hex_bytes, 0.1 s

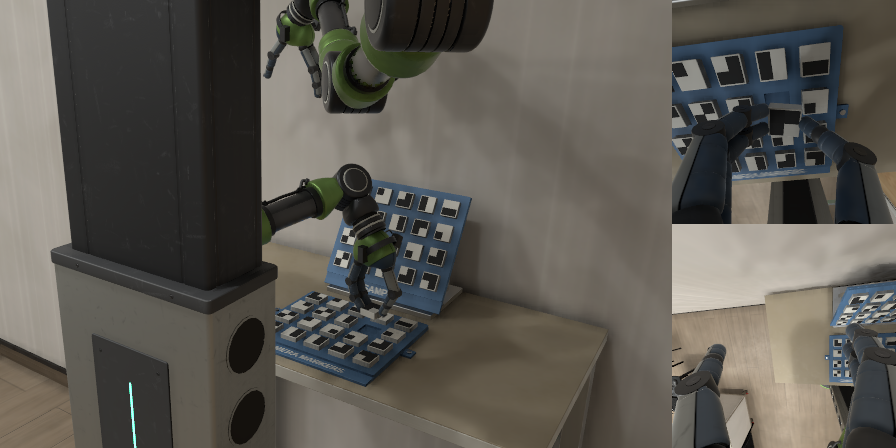R -89 176 1519, -3 96 27, 83 17 -53, 126, tips 0 -75 145, 12 74 146, -12 74 146. L 89 563 1179, 2 100 1, 72 -1 -69, 31, tips 0 25 145, 12 -24 147, -12 -23 146. Base. Camera 632, 1 32 95, 100 -3 0

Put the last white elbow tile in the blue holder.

8008008008008008000008008008008008008008008008008057F484A7FB7F57B9DE4800800800800800800800800800800800800
